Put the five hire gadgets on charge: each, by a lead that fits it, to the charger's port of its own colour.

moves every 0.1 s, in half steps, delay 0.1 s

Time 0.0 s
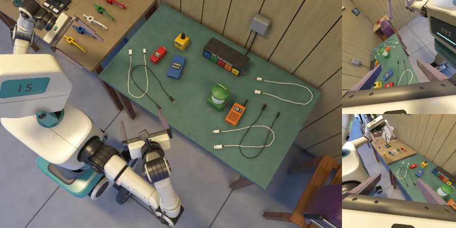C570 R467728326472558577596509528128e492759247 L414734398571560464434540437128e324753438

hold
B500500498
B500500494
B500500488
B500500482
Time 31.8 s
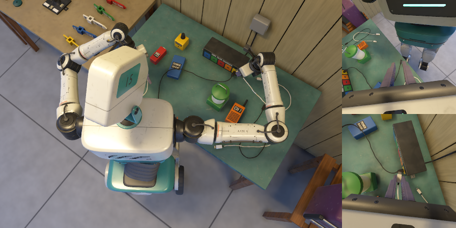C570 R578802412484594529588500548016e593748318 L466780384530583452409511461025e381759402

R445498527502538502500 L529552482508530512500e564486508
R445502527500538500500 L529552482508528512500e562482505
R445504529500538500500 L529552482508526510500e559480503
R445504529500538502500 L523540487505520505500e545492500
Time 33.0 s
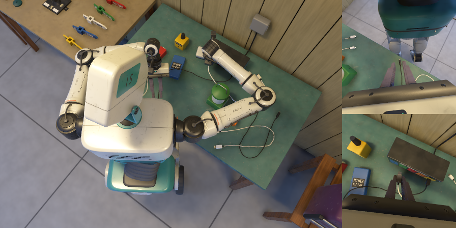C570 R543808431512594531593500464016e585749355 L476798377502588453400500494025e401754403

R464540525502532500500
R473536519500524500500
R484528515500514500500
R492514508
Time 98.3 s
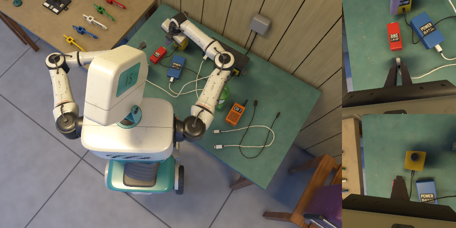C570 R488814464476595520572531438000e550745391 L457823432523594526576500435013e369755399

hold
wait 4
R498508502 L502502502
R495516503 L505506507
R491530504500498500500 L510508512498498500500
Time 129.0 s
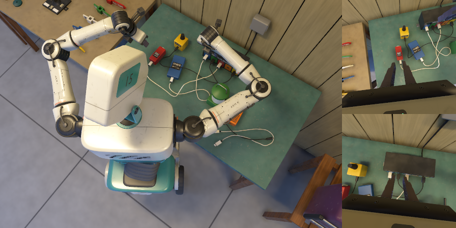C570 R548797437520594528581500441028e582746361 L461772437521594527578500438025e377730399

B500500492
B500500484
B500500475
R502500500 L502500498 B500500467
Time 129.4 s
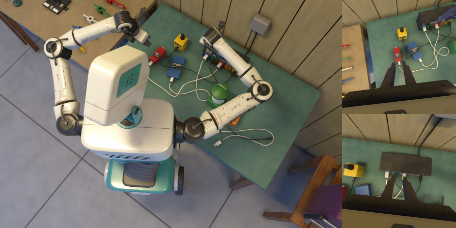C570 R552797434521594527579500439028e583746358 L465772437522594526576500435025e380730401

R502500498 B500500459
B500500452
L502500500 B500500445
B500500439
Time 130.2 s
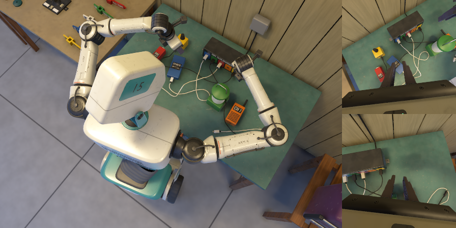C570 R588797393529594519554500416028e591746314 L508772425530594517550500413025e413730421

B500500421
B500500420
B500500420
B500500421
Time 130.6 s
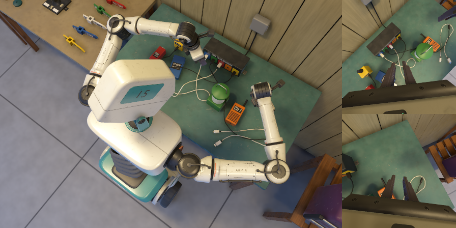C570 R604797358532594511531501405028e588746281 L534772409533594509527500404025e441730427

B500500423
B500500426
B500500429
B500500433
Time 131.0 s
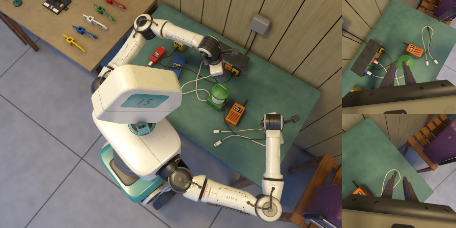C570 R611797321534594503508501400028e577746250 L555772387534594501503500400025e469730427

B500500438
B500500445
R500500502 B500500452
B500500458
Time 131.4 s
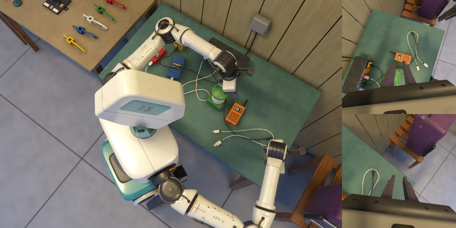C570 R610797292534594497490501401028e563746227 L567772367534594495485500401025e491730422

L500500502 B500500465
B500500474
R500498502 B500500483
R501498504 L499500504 B500500491
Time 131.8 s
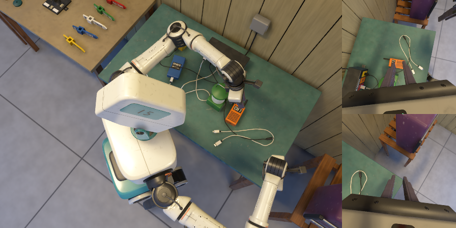C570 R608797277534594494480501402028e553746216 L572772356533594492475500403025e503730418

hold
R500500500
hold
hold
R500500500 L498506498500506500503
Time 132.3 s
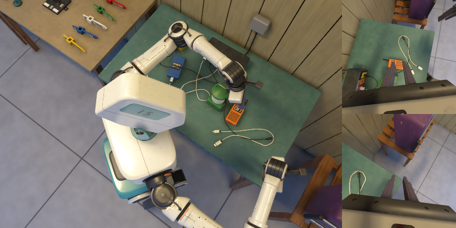C570 R608797276533594493479500402028e552746215 L572772356533594491474500403025e504730417

L499512496500514500500
L497518493500522502500
L494522489502530502500
L495524487502536502500
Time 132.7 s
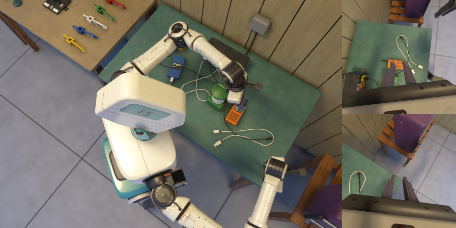C570 R608797276533594493479500402028e552746215 L572775355531594488465500406028e504732418

L495524487500538502500
L495526487500536502500
L493524486502536502500
L491524484502536502500
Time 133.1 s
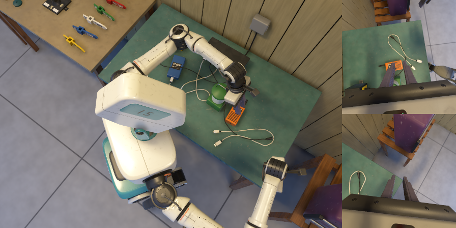C570 R608797276533594493479500402028e552746215 L571780352526595481440500420028e505737419

L493524484502536500500
L493524484502536500500
L491522484502538502500
L491522486502538502500
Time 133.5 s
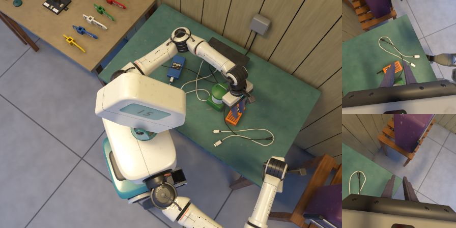C570 R608797276533594493479500402028e552746215 L569785348519595476420500440028e507740417

L493522486502536500500
L493524486502536500500
L491522484502536500500
L491522484502536500500
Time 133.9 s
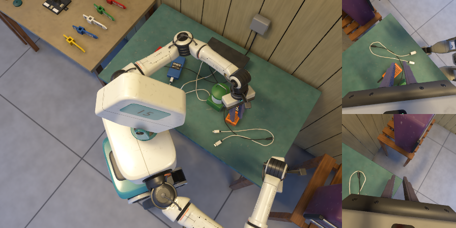C570 R608797276533594493479500402028e552746215 L567790345510596473406500465028e509744415

L491522486502536500500
L491522486502536500500
L491522486502536500500
L491522484502536500500
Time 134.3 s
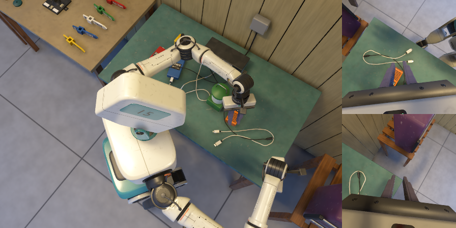C570 R608797276533594493479500402028e552746215 L565795342502596473400500492028e511747411

L493522484502536500500
L493522484502536498500
L491520486502536498500
L491520486502538498500
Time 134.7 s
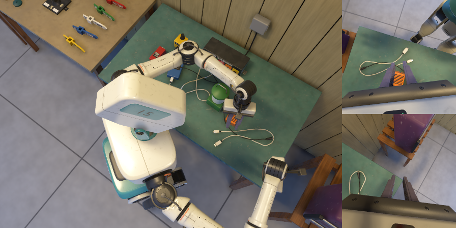C570 R608797276533594493479500402028e552746215 L563800338495597475402500520028e514749407

L493522486502538500500
L493522486502536500500
L493522486502536498500
L493522486502536498500
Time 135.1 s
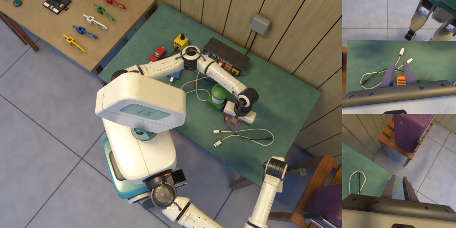C570 R608797276533594493479500402028e552746215 L561805335488597479412500548028e516751401

L493520486502536498500
L493520486502536498500
L493522486500536498500
L493524486500534498500
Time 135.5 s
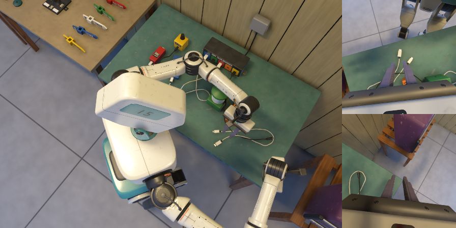C570 R608797276533594493479500402028e552746215 L560810332484597484429499570028e518752396

L493526484500530498500
L495524485502520498500
L496520489500512498500
L497510493
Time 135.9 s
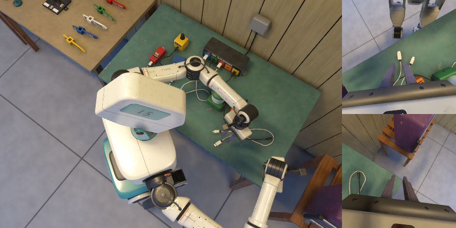C570 R608797276533594493479500402028e552746215 L558815329482598489446500584028e519754391

hold
L500500500
hold
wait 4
L496508499
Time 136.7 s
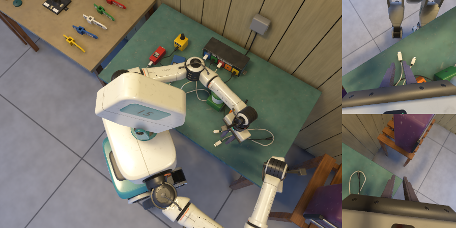C570 R608797276533594493479500402028e552746215 L558817328482598489448500585028e519755391

L490518498
L482530496502498500500
L479536495
L479536493
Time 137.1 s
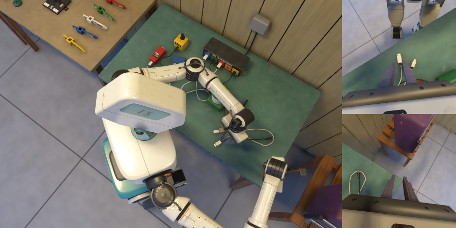C570 R608797276533594493479500402028e552746215 L555822327482598490447500585028e519757392

L483532494
L491522496
L495512497
L498506498
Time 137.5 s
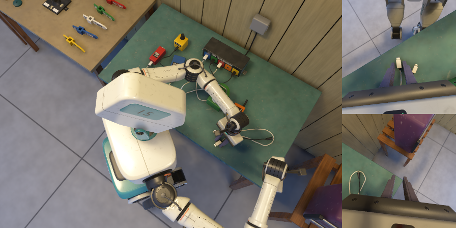C570 R608797276533594493479500402028e552746215 L552828326482598490447499585028e518761393

L500502500
hold
L500498500500500500472
hold
L500500500
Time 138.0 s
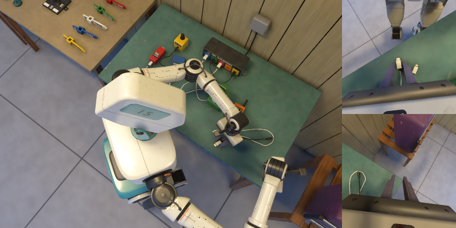C570 R608797276533594493479500402028e552746215 L552828326482598490447499585028e518761393

hold
hold
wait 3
L503488503
L509472506500498500500
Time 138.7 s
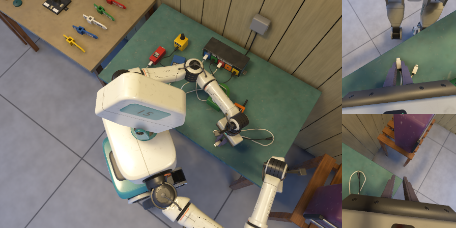C570 R608797276533594493479500402028e552746215 L552828326482598490447499585016e518761393

L511450506500494500500
L511436505500488500500
L510430502500478500500
L506430501500468500500
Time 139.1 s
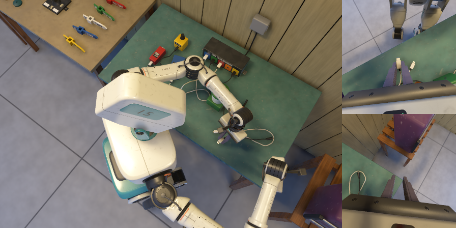C570 R608797276533594493479500402028e552746215 L554816327483598488441500581016e519756393

L507432497500464500500
L509434498500464502500
L513434499500462502500
L516436500500462500500
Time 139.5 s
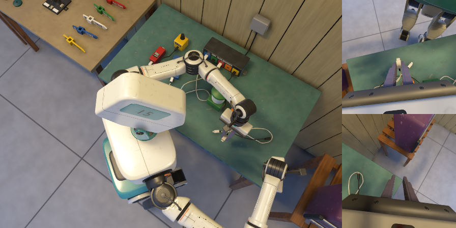C570 R608797276533594493479500402028e552746215 L556801327487598484421499562016e518748395

L518436500500464500500
L522438501500464500500
L530440502500462500500
L538444504500462500500
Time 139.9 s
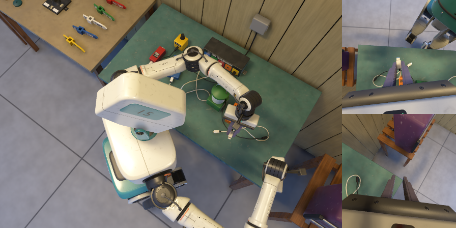C570 R608797276533594493479500402028e552746215 L561787327492598481407499537016e518740395

L543450507500462498500
L547456510500464498500
L551462517500464500500
L554470524500462500500
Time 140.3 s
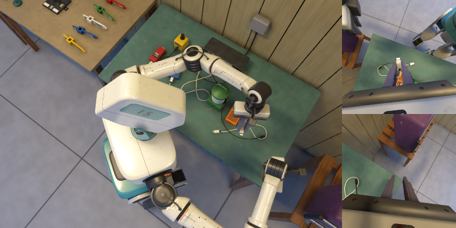C570 R608797276533594493479500402028e552746215 L571776329497598479400499509016e518733390

L557478531500462498500
L555486537500464498500
L554494543502462498500
L548500543502464498500
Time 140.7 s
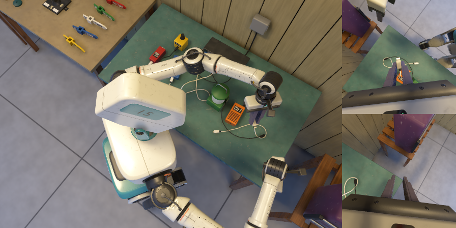C570 R608797276533594493479500402028e552746215 L583771337503598479402499480016e518729385

L527500526500480498500
L508500510500494498500
hold
hold
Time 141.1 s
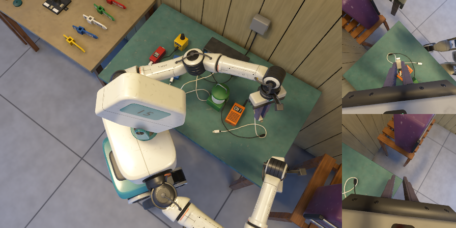C570 R608797276533594493479500402028e552746215 L588771341507598480406500467016e518728384

hold
hold
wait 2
L506504510500494500500
L514506521500486500500
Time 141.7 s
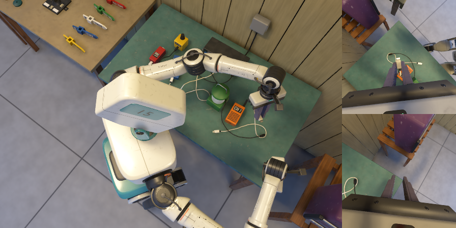C570 R608797276533594493479500402028e552746215 L588771341507598480406500467016e518728384

L523510536500476500500
L531512548500470500500
L531516554500466500500
L527518555500464500500
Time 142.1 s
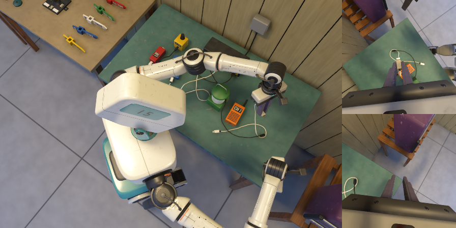C570 R608797276533594493479500402028e552746215 L593774349509598482412499452016e518729385

L522520558500462498500
L520522558500462498500
L514524558500464500500
L508526559500464500500
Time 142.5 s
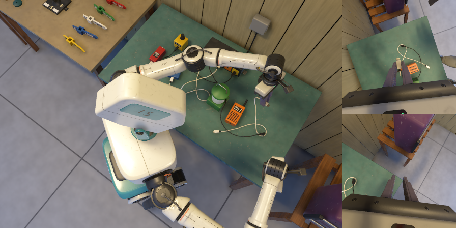C570 R608797276533594493479500402028e552746215 L598778361515598485430500429016e518731390

L501526560500464500500
L497528559500464500500
L493528558502464500500
L488528557502464500500
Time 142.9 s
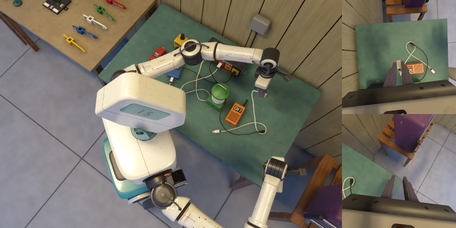C570 R608797276533594493479500402028e552746215 L599784374518598489452499412016e516734400

L482528555500464500500
L477528556500464500500
L474524554500464502500
L469522550500464502500
